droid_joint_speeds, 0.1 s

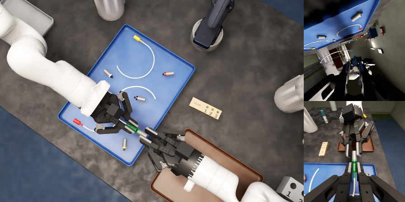R joints -37 53 -61 130 -48 8 127, 390 -67 144, 6 79 -62, 100 -7 0, 11. L joints -16 63 -27 121 -83 55 -160, 393 1 136, -7 -98 -19, 93 -14 35, 22. Camera 453 24 953, -18 -8 -98, -48 88 2

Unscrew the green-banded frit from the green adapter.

[0.00, 0.00, 0.00, 0.00, 0.00, 0.00, 0.00, 1.00, -0.16, 0.04, -0.24, -0.02, 0.13, -0.24, 0.58, 0.75]
